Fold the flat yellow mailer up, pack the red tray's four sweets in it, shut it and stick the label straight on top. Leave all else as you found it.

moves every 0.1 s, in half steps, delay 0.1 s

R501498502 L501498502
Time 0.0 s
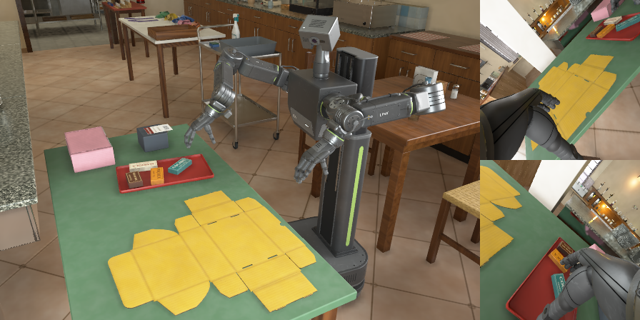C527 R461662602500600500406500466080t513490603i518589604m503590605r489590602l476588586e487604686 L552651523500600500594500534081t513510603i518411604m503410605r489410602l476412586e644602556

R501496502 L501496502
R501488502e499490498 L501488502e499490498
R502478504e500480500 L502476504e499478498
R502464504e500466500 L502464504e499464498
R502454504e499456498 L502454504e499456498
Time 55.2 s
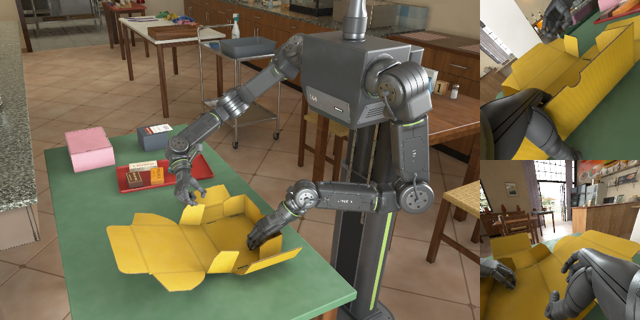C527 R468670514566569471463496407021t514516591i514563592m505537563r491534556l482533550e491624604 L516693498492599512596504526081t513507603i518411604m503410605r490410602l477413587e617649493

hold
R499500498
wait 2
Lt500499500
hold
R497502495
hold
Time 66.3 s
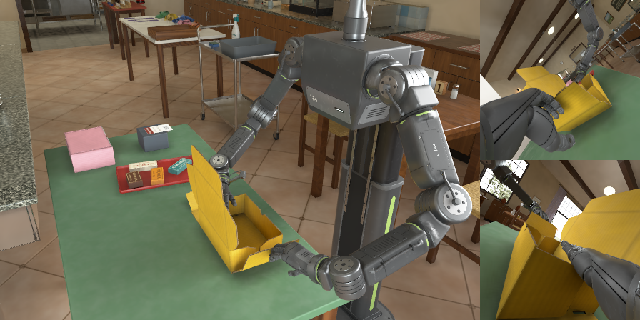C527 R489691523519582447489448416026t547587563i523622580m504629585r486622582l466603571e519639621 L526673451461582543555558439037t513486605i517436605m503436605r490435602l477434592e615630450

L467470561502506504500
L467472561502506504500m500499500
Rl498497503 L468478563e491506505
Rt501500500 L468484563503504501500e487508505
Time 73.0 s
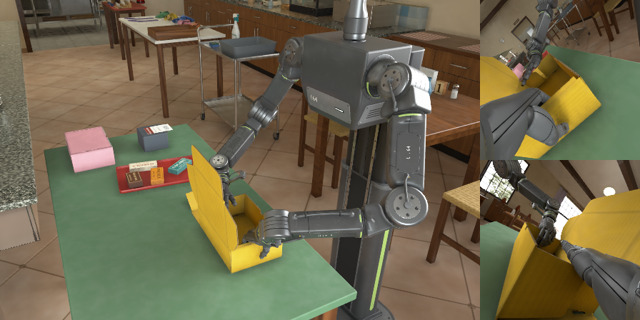C527 R489690523519582446490447416026t547587562i523622580m504629585r486622582l467603572e519639621 L512689476497600504544505410004t514467602i518451604m504450603r490449601l477449591e592632450

L498516505503500501500
Lr500502500
Rl498498502 L497516506
Rl498498502
hold
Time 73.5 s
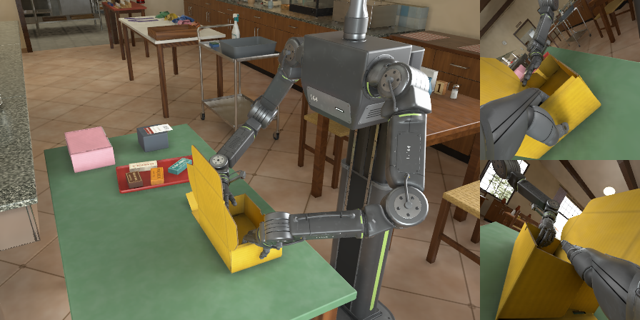C527 R489690523520582446489447416026t547587562i523622580m504629585r486622582l466603571e519639621 L512689476496600506544507410004t514467602i518451604m504450603r490450601l477449591e593632450

Rt501499500
hold
L497510506499500498500
Rt502499501 L498500508495500496500t502480490i499511496m500502500
L498494508494500497500t503478489i499512495r500502499
Rt501499500
Rt498500500 L497500506500500500500m500503498
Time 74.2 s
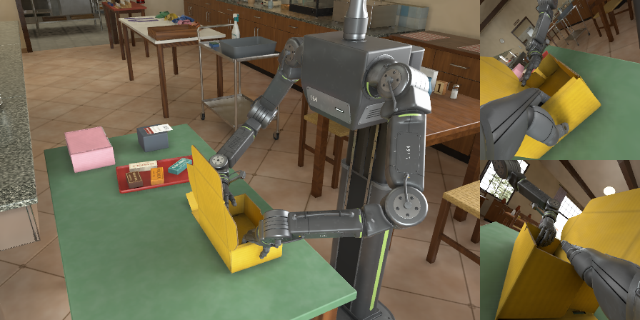C527 R489691523520582447489448416026t546587563i523622580m504629585r486622582l466603571e519639621 L512689476498600503544504410004t514467602i518451604m504450603r490450601l477449591e592632450

Rt498501500 L497506506503500501500
Rt502500500 L497512506505500502500
Rt501500500 L498516505506500503500t503477488r500502500
Rt499500499 L498518505m500502499
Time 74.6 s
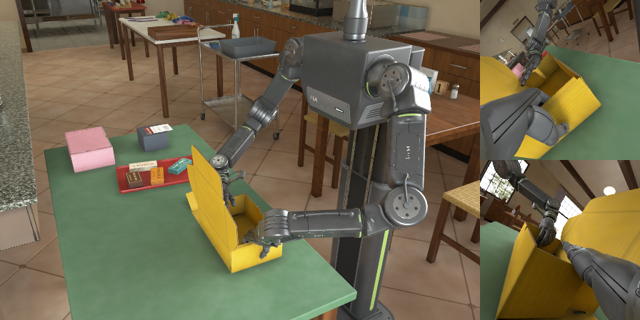C527 R489691523520582447489448416025t544588563i523622580m504629585r486622582l466603571e519639621 L512689476498600504544504410004t514467602i518451604m504450603r490450601l477449591e592632450

hold
Rt499501499l499497503 Lr500503499
Rt502499500
Rt502500500
Rt501500500l499498502
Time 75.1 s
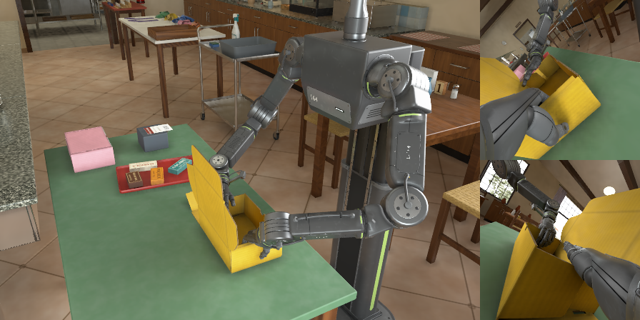C527 R489691523520582446489448416024t542589562i523622580m504629585r486622582l466603572e519639621 L512689476496600506543507410004t514467602i518451604m503450603r489450601l477449591e593632450

Rl499498502
hold
R501516502t500499501 Lt502480491i499511496m500502500
R501508502l499498503 L498524505504500500500t502485493i499508497m500500501r501502500
R503500501 L497534504508500502500t501488496i499506498m500499501r501501500
R502498499l500498502 L499540503511498503500t501491497i500505499
Rl500498502 L499534503510498506500t501492498i500504499m500499500l500500501
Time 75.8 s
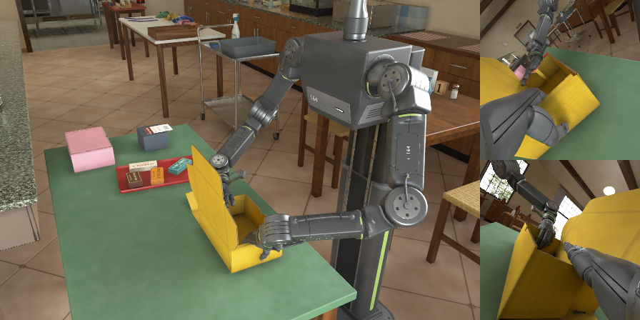C527 R489690523520582447489448416024t541588563i523622580m504629585r486622582l466603572e519639622 L512691476496600507543508410005t513467602i517451604m503449604r490450602l477449591e592633451

Rt503500500l499500500 L501532502t500492497i500503499m500498500
Rt504499500l500500501 L501534502504500500500t500492497i500502499
Rl500499501 L501532502497500495500t500492498
Rl501497503 L501528502491500491500
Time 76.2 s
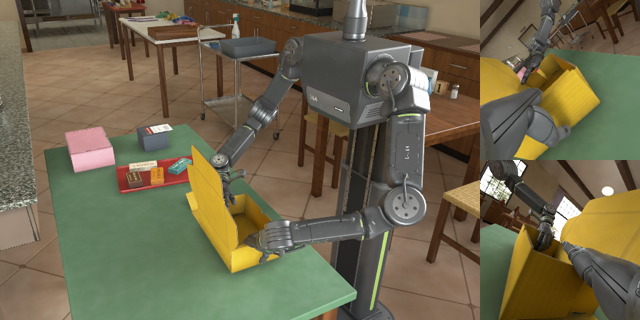C527 R489690523521581446488447416025t545588563i523622580m504629585r486622582l465603572e519639622 L511693477493599510543512411008t514471603i517453603m503448604r490451601l476449592e593634452

Rt501500500l501498502 L502528504484500488500t500492498i500501500
R499504498t502500500l501500500 L502524504483500486500i500501500
Rt501500500 L502510504i500501500
Rl500501499 L502496504500500496500t500493498i500503499m500501500l501501499e496492493
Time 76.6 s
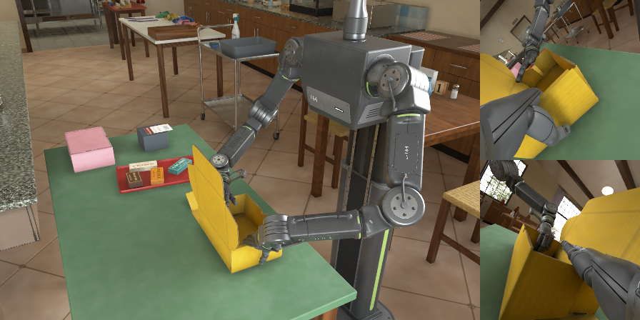C527 R489690523521581446488447416026t547587563i523622580m504629585r486622582l467601574e519639622 L511693476497600501544502410008t514470603i517452604m503447604r490451601l476450592e592633452

Rl500501498 L502492504
Rt501500500l500501498
Rl499501498
Rl499500500 L501496502502500499500t501492498l500499500
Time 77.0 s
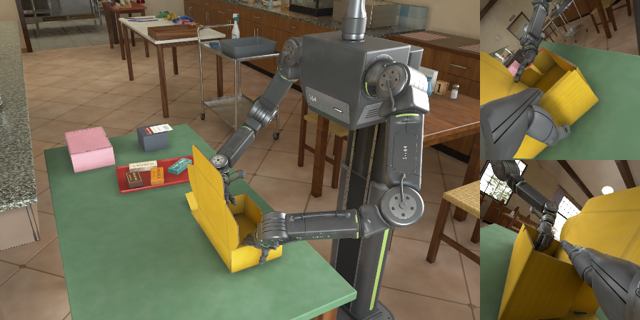C527 R489690523521581446488447416026t547587563i523622580m504629585r486622582l467602572e519639622 L512693477499600500544501410008t513470603i517451604m503448604r490451602l477451591e591632450

Rl499500500
Rt499500500
R501490502 L501502502t501490497i500505499m500501501
R501470506t499501500 L501508502t501489496m500501500
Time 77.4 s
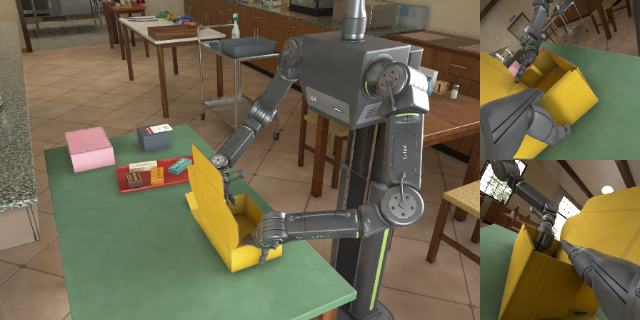C527 R489690523521581446488447416026t548587563i523622580m504629585r486622582l467603571e519639622 L512692477499600501543501410007t513470603i517451604m503448604r490451602l477450591e591632450

R497446524504496503500t499501500l500501500 L502510504i500506498m500502500
R488428550507492508500 Lt501489496i499508497
R477426576511488512500t501500500 Li499507498m500502500
R467438595516486516500
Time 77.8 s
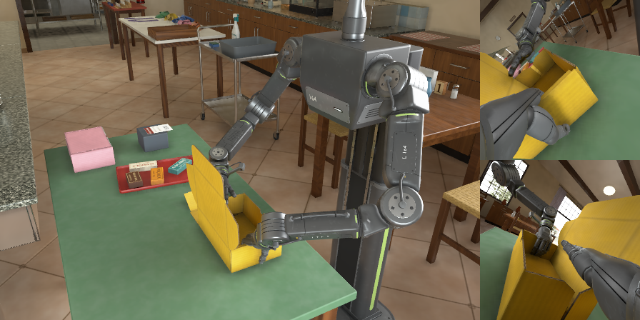C527 R488682527521583448490449415025t546588562i523622580m504629585r486622582l466604571e516634628 L511693477499600501544501410006t514469603i518452604m503450604r490451602l477450591e591632451

R458454607517482518500l500499501e469424569
R453466610519482519500t498501500
R446480606520480521500
R437502598523478522500t499500500
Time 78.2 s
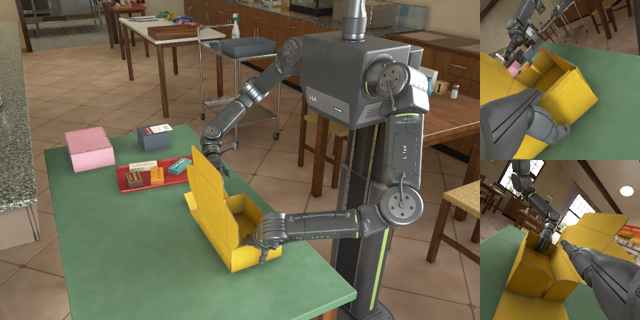C527 R481673544516589458504457410026t548587562i523622580m504629585r486622582l466603572e511621640 L511693477499600501544501410005t513469603i517452605m503450604r490451602l477450591e591632451

R435518581521478523500
R444524560519482519500
R462520539514488513500
R481510519508494507500
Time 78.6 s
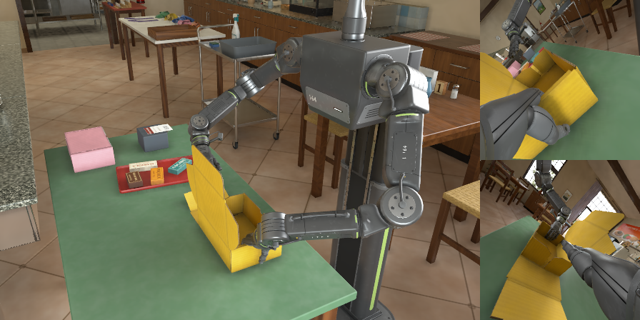C527 R470675560508595471520470407025t546587562i523622580m504629585r486622582l466603572e508616643 L511693477499600501544501410005t513469603i517452605m503451604r490451602l477450591e591632451

hold
hold
hold
hold
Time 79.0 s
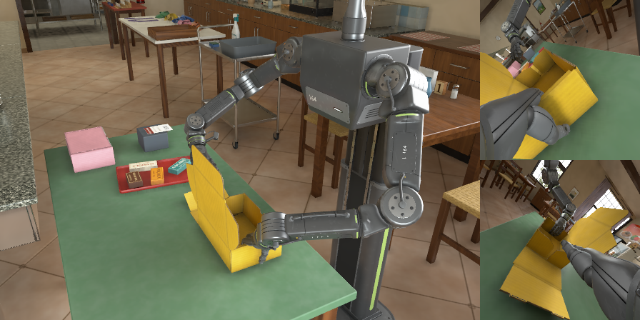C527 R467677562506597475523474406026t547587562i523622580m504629585r486622582l466603572e507615642 L511693477499600501544501410005t513469603i517452605m503451604r490451602l477450591e591632451

hold
hold
R503500501
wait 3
Rt503499501i500499502
Rt516484510i498492509m500494505r500498502
Rt518460525i496480518m500485512r501493507l502498503
Rt500436538i496472521m500474517r502481515l505493507
Rt464422534i497479514m500471513r503478515l508488512
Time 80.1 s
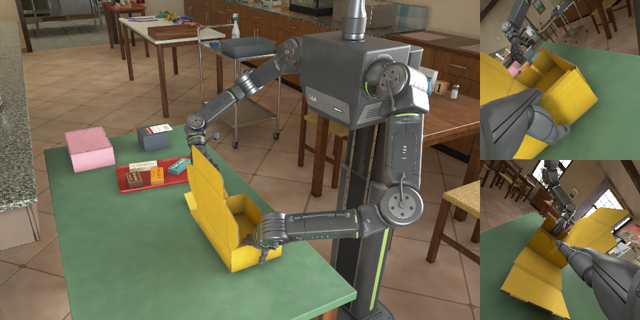C527 R468677562506597475523474406032t560574571i521615588m504623591r486620585l467603572e507615642 L511693477499600501544501410005t513469603i517452605m503451604r490451602l477450591e591632451

Rt454437519i498484508m500475508r503482511l508487511
Rt463461505m500485503r502486506
Rt482481497r501490503l503496503
Rt493492498l501498501
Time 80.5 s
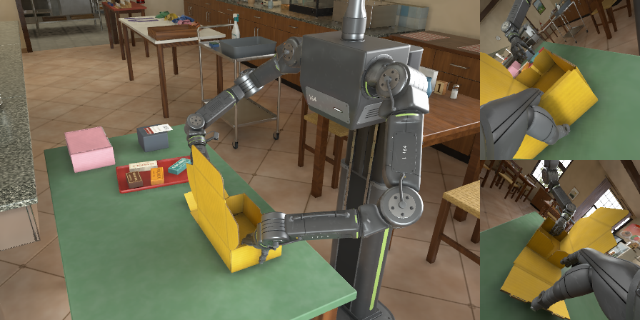C527 R468677562506597475523474406080t523497605i518588605m504592605r489597600l475590584e507615642 L511693477499600501544501410005t513469603i517452605m503451604r490451602l477450591e591632451

R500506500t494502500i500498500m500494500r500492501l501496502
R498522501500498500500t495508502m500498501
R496536502t497506501m500498500r500497500l500500501 Li500507497m500499500
R496542500t499506500i500500499m500495500r500495500l500497502
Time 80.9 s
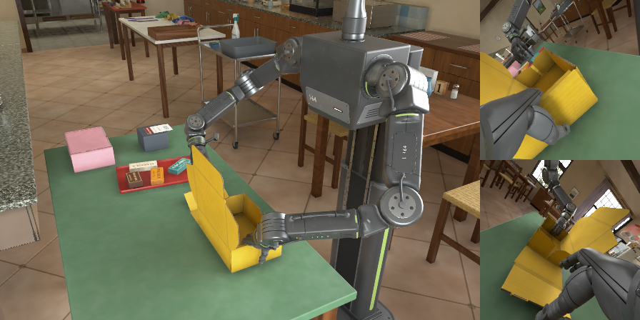C527 R467678562506596475523474406079t514493604i517583606m504587605r489586602l476585587e507616642 L511693477499600501544501410005t513469603i517452605m503451604r490451602l477450591e591632451

R496544500500498500500i500495499m500489500r500490500l500493504
R496544500t500504500i500494499m500488500r500495500l501494503 L503506501t500488496m500501500
R501540493498498501500t500505500m500495500r500495500l501493503
R509532479t500505500i501501499m500496500r500496500
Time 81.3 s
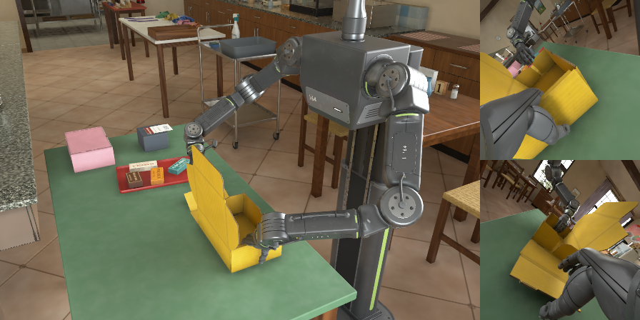C527 R466686563507596474524474407065t513499604i517577606m504578605r490578602l476580590e507621638 L511693477499600501544501410006t513469603i517452604m503450604r490451602l477450591e591632451

R515520469496500500500t500501500m500499500r500496500
R519506464490500499500t500506500i500498500m500497500
R519488464485500497500t500501500i500499500m500499500
R520470469484500495500t500504500e504502503
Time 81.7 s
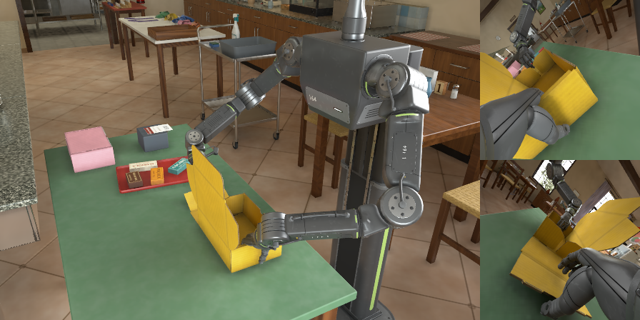C527 R468690558508596472525471408059t513503605i518577606m504575605r490575602l477576591e508625634 L511693477499600501544501410005t513469604i517452604m503450604r490451602l477450591e591632451

R520448466486500496500t500501500i500499500
R524430460
R529418448
R535418438
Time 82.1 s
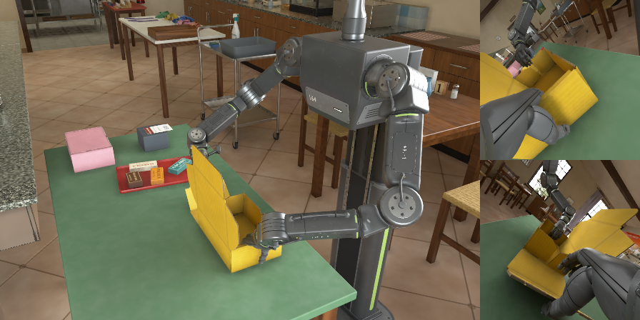C527 R471682552509593464524463410058t512503604i518575606m504574605r490575602l477576591e508624635 L511693477499600501544501410005t513469604i517452604m503450604r490451602l477450591e591632451

R540426426t501502501
R544436417
R548450408t502505501
R550462403t502506500
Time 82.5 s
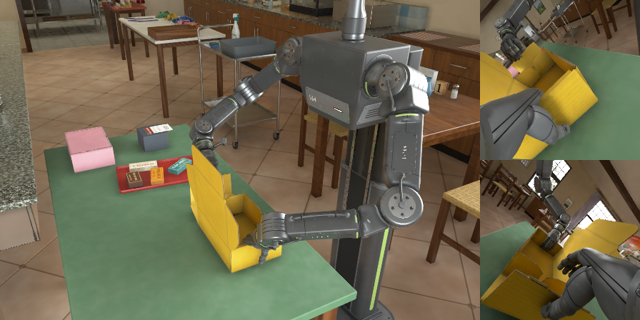C527 R478669540509593464524463410060t511501604i518574606m504574605r490575602l477576591e505621635 L511693477499600501544501410005t513469604i517452604m503450604r490451602l477450591e591632451

R550478403t502506500
R548492408t502505500e486528441
R538502427t502504500e492524452
Re495514471
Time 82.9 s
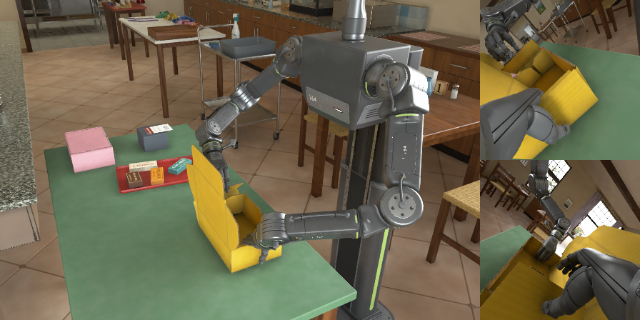C527 R486665524510593464524463410056t513505604i518574606m504574605r490575602l477576591e502625627 L511693477499600501544501410005t513469604i517452604m503450604r490451602l477450591e591632451

R502496499t501501500
R485486535
R470480566495500498500t500501500i500496500m500496500r500496500l500496500
R458482591487500498500
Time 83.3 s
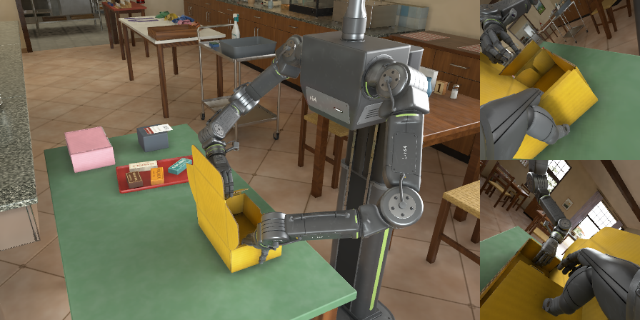C527 R488664521509593464524463410053t513508604i518574606m504574605r490575602l477576591e502626625 L511693477499600501544501410005t513469604i517452604m503450604r490451602l477450591e591632451

R457486596484500495500t499502500i500496500m500495500r500495500l500495500
R459488588486500496500t500501500i500501500m499500500r500495500l500496500
R463488575490500499500t500506500i500499500m499500500
R466488568493500499500t501510499i500496499m500498499
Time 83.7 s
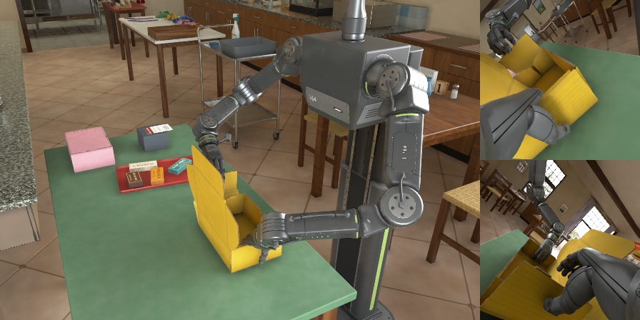C527 R481661535512590457523456413048t513509604i518570606m504570605r490569602l477570592e505621636 L511693477499600501544501410005t513469604i517452604m503450604r490451602l477450591e591632451

R469490578495504498500t501511499r500498500l500498500 Lt502488496i500507498
R473492601495514498500t500511499i500494500m500496500r500497500
R477494596496518500500t500510499i500494500m500495500r500498500e532452560
R487496564t499495501i500499501m500499501l500499500
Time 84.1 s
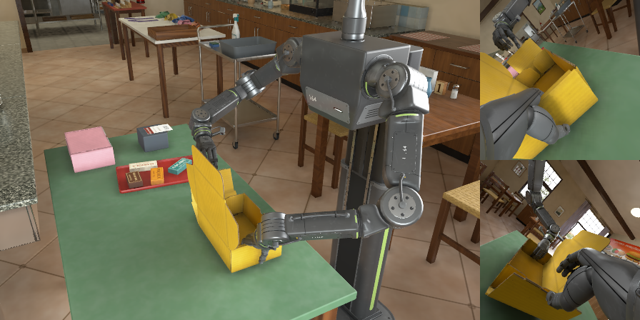C527 R475659549511588453520452415034t513520604i518566605m503568605r490566602l477567592e509616644 L511693477499600501544501410005t514469604i518452605m503450604r490451602l477450591e591632451

Ri500500501m500498500
Ri500501500
R503500501m500499500
hold
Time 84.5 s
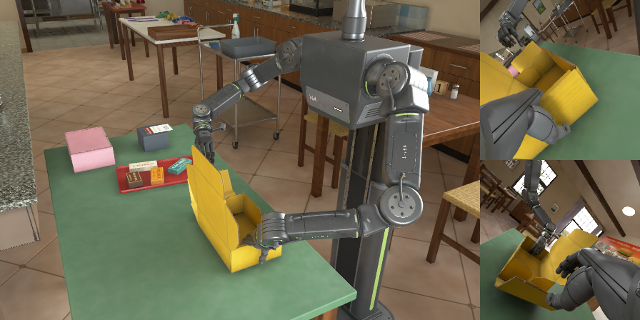C527 R473659557508587452516451414036t512516605i518564606m503565605r490565602l477567592e512612649 L511693477499600501544501410005t514469604i518452605m503450604r490451602l477450591e591632451

hold
R491518525499504498500 Lt501484493i499509496m500501499
R482540546496508497500 Lt503475487i499514494m500504498r500502499
R479564550492506498500 Lt504471484i499516492m500505497r500503499
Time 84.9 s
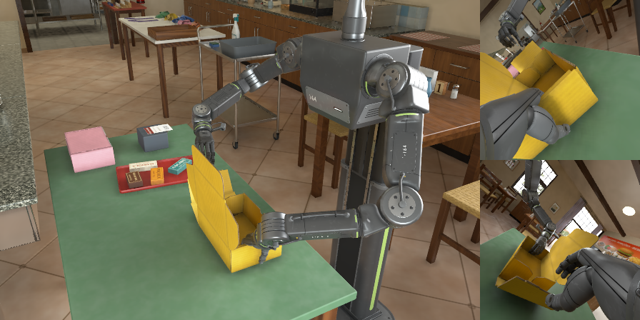C527 R472660558508587452515451414036t512515605i518564605m503565605r490565602l477567592e512612649 L511693477499600501544501410005t514469604i517452605m503450604r490451602l477450591e591632451

R486576533487500498500 Lt504471484i500517492m500506498
R502576499486496499500 Li500518492
R514560472488494499500
R524524453491494500500 Lm501505498
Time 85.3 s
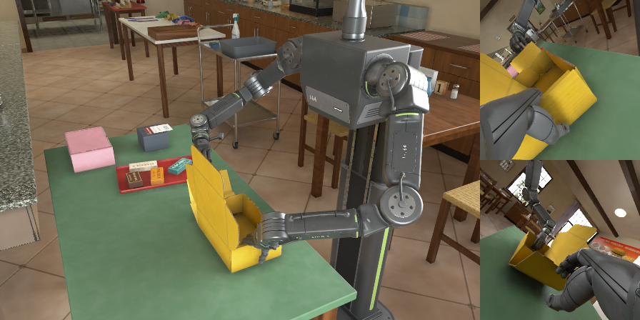C527 R470671564509583446513445418036t512515605i518564605m503564605r490565602l477567592e516620645 L512693477499600501543501410004t513468603i514452604m503451604r490451601l477450591e591632451

R526490447496496500500e494510489 L503506501i498517492
R528468446497496499500
R530464445497494499500
R529466444497494499500
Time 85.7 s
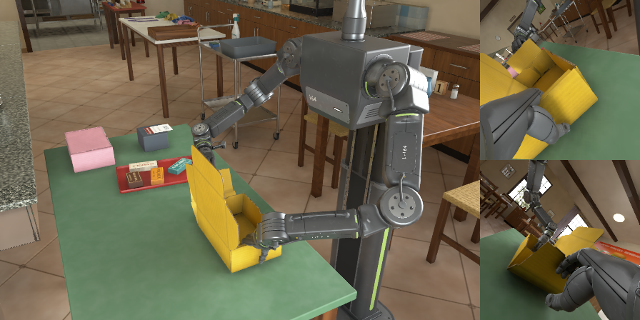C527 R474673556511581443515442420036t512515605i518564605m503564605r490565602l477567592e516624641 L511693477499600501544501410004t514468603i516452605m504452604r490452601l477450591e591632451

R528472439497494499500
R530478438497494499500
R530484438496494500500 Li502518491
R531492440497494499500
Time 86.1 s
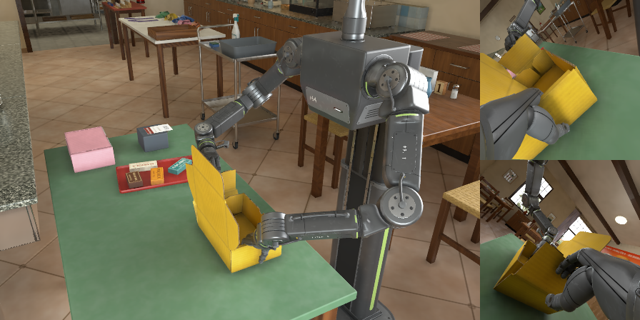C527 R479668545513580442518441422036t512515605i518563605m503564605r490565602l477567592e515625639 L511693477499600501543501410004t513468603i515452605m504452604r490452601l477450591e591632451

R529498444498494501500i500501500
R525510450500494500500i500502500e490516469
R520518457500494500500e492516468
R516528466503494501500e493516470
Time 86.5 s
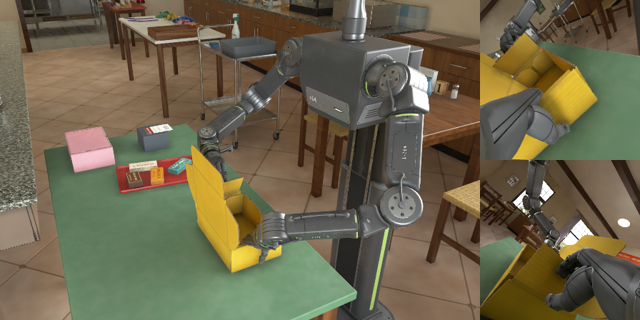C527 R484667535516580442521440423036t512515605i517563605m503564605r490565602l477567592e513629634 L511693477499600501543501410004t513468603i516452604m504452604r490452601l477450591e591632451

R513530473i500501501e495516473
R510532481506498503500
R507528487511498503500
R506526490519500506500i500499500
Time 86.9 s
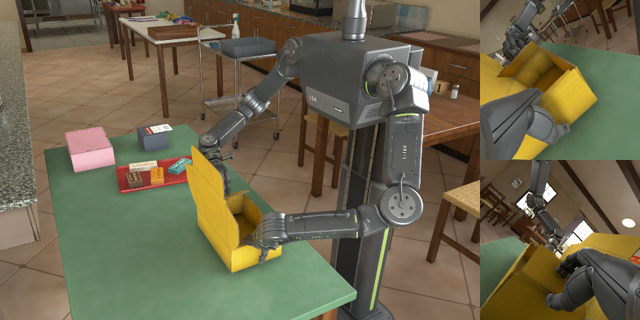C527 R486672530517581443523441423037t512515605i518566606m503564605r490565602l477567592e512631629 L511693477499600501543501410004t513468603i516452604m504452604r490452601l477450591e591632451

R505526493527500508500
R502524495535496511500
R499522498539492513500
R496518502543490516500
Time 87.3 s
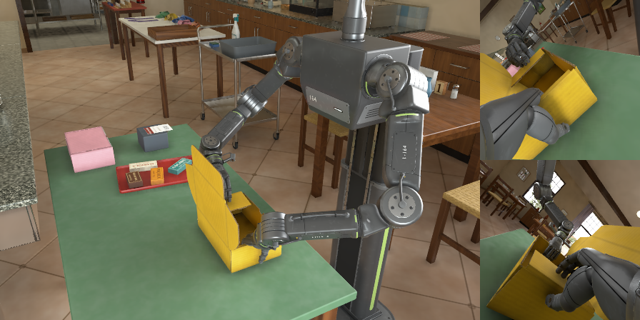C527 R487677529514588455526453415037t512515605i518565606m503565605r490565602l477567592e508629628 L511693477499600501543501410004t513468603i516452604m504452604r490452601l477450591e591632451

R496518505543490516500t500503500i500496500m500500501r500497500l500497500
R496520500542488514500t501507499i500495499m500498500r500494500l500494500 Lt503471483m500504498
R499522494536488512500t501508499
R499524494526488511500t501507499i500495499m500496499r500499500
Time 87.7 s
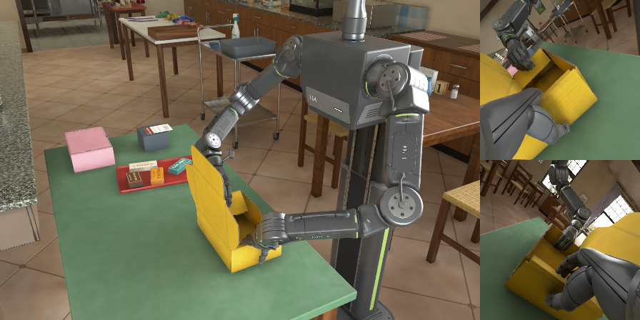C527 R486681530508598479535478409035t512517605i518563606m503566606r490563602l477564592e501625625 L511693477499600501543501410004t513468603i516452604m504451604r490452601l477450591e591632451

R499526498518490508500t500505499r500499500l500497500
R499526503513492507500i500496500m500497500r500499500
R500524504509492504500t500503500r500499500l500497500
R498520505506494503500t500502500
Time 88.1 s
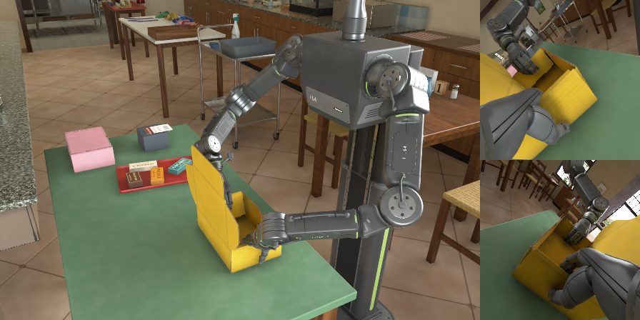C527 R485685530503600493542492409024t513524603i518560605m503562605r490561602l477559592e498626620 L511693477499600501543501410004t513468603i516452604m504451604r490451601l477450591e591632451

R498518505505494502500t500503500i500495500m500498500r500499500
R498516505t500503499i500495499
R498514505503498501500t500504499i500494499
Rt500505499i500493499m500497500r500498500
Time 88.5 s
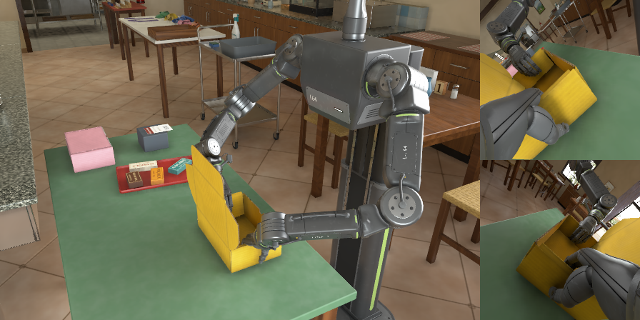C527 R485687530502600496545496411022t513526603i518560605m503561605r490561602l477558592e498626618 L511693477499600501543501410004t513468603i516452604m504451604r490451601l477450591e591632451

R499508503t500505499 Lt503472484i501519491m500504499r500502500
Rt501507498i499491498m500495499r500498500l500498500
Rt501508498i499490498m500495499r500497499l500497500
Rt501510497m500495499
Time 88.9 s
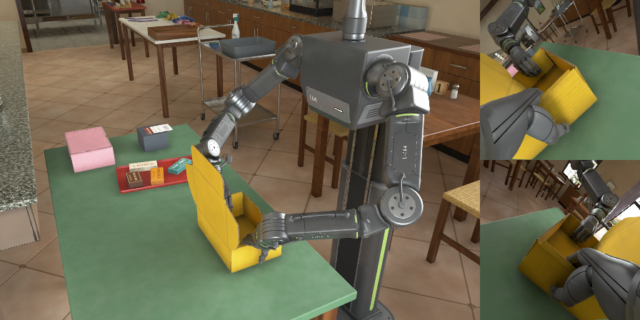C527 R485688530502600496545496411018t513528603i518559605m503560605r490560602l477557592e498626618 L511693477499600501543501410004t513468603i517452605m503451604r490451602l477450591e591632451

Rt501511497i500490498
Rt501512496i500490498m500495499
Rt501513496i500489498
Rt501514494i500488497m500494498
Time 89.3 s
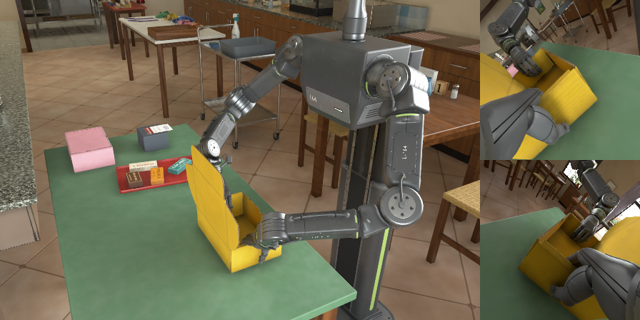C527 R485688530502600497545496411015t513529603i518557605m503558605r490558601l477556592e498626617 L511693477499600501543501410004t513468603i517452605m503451604r490451602l477450591e591632451

Rt501516494l500498500
Rt502517493i499487496m500494498r500499500
hold
Rt502518493i499486496m501493499r500498500l500498500
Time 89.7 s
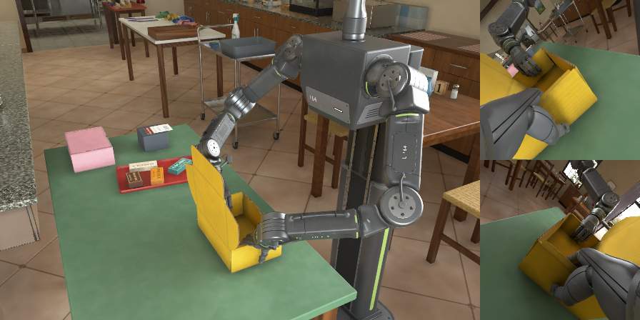C527 R485688531502600497545497411013t513530602i518556605m503557605r490557601l477555592e498626618 L511693477499600501543501410004t513468603i517452605m503451604r490451602l477450591e591632451

Rt502519492m501493498
Rt502520491i500485495r500498500l501497499
Rt502522490i499484495m500492497r500498500
Lr500503499
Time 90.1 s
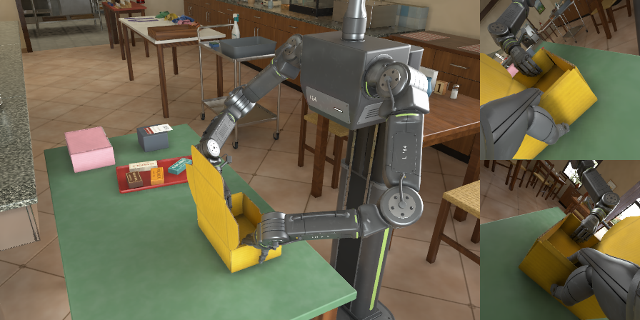C527 R485688531501600497545497411011t513531602i518554605m504555605r490556601l477554592e498626618 L511693477499600501543501410004t513468603i517452605m503451604r490451602l477450591e591632451

Rt503524489i499484494r500497499
hold
Rt503525488i500484494
hold
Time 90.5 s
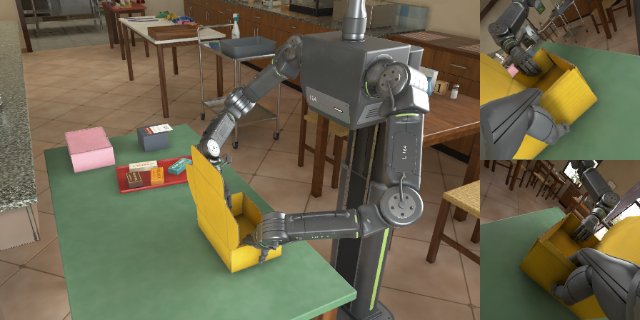C527 R485689531502600497545497411009t513532602i518553605m503554605r489555601l477553591e498626618 L511693477499600501543501410004t513468603i517452605m503451604r489452602l477450591e591632451

hold
hold
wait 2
R502506499497500499500
R502512499495500498500
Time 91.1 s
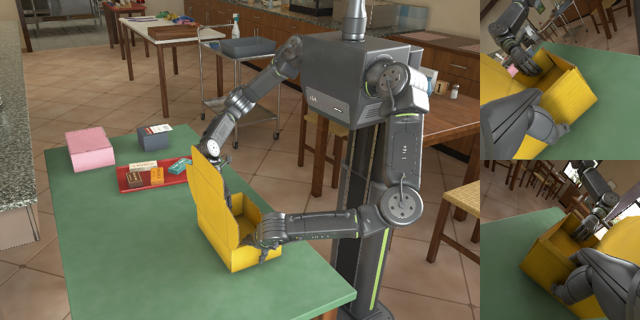C527 R485689531502600497545497411009t513532603i519553605m503554605r489555601l477553591e498626618 L511693477499600501543501410004t513468603i517452605m503451604r489452602l477450591e591632451

R502518499494500497500
R504520498494500497500
R504520498
hold
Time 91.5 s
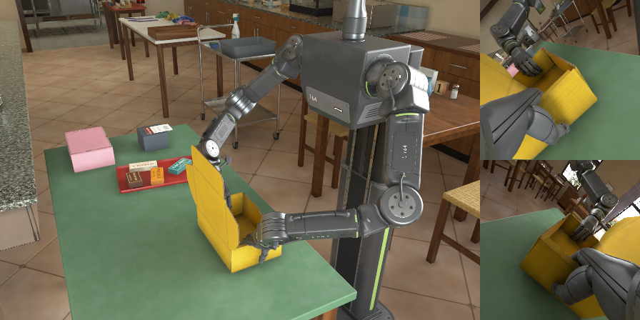C527 R484689531503600494545494411006t514534602i519552604m504553604r490554601l477553591e498627618 L511693477499600501544501410004t513468603i517452605m503451604r489452602l477450591e591632451

hold
hold
R505522497496500497500t502519491i498489496 L502504504502498499500t502478490i500514494m500502499
R504532498494500497500t502515494i498491497m500498500r500500501l499500500 L501500506t500492497i500505498m500501499r500501500
